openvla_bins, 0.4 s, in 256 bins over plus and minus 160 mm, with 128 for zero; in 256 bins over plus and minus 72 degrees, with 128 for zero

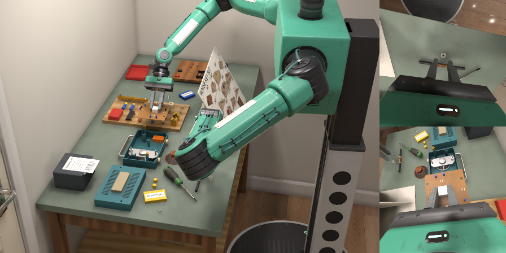R -137 -79 2135, -14 97 -18, -98 -11 17, 23. L 70 148 1929, 0 83 55, -21 54 -82, 26. Base. Camera 1245, 0 -83 -55

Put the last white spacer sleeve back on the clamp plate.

128 128 128 128 128 128 0 132 139 134 128 128 128 60 128 128 128
